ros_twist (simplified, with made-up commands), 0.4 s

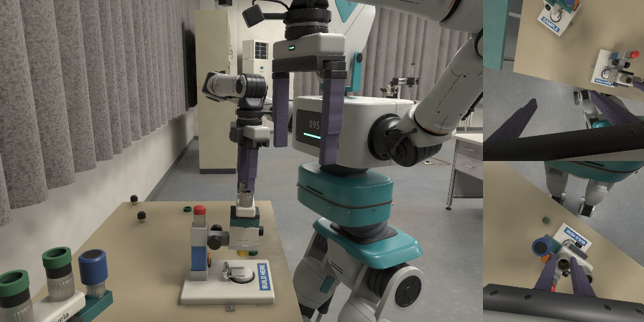R 359 6 1008, 5 -2 -100, -9 100 -2, 31. L 401 330 1178, 0 0 -100, 0 -100 0, 128. Base. Camera 694 785 1284, -37 -90 -24, -92 38 0

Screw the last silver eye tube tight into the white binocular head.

right_twist: {linear: {x: 0.000, y: 0.001, z: 0.000}, angular: {x: 0.10, y: -0.03, z: -2.20}}
right_gripper: {position: 0.000}
left_twist: {linear: {x: 0.000, y: 0.000, z: 0.000}, angular: {x: 0.00, y: 0.00, z: 0.00}}
left_gripper: {position: 0.128}
cmd_vel: {linear: {x: 0.000, y: 0.000}, angular: {z: 0.000}}
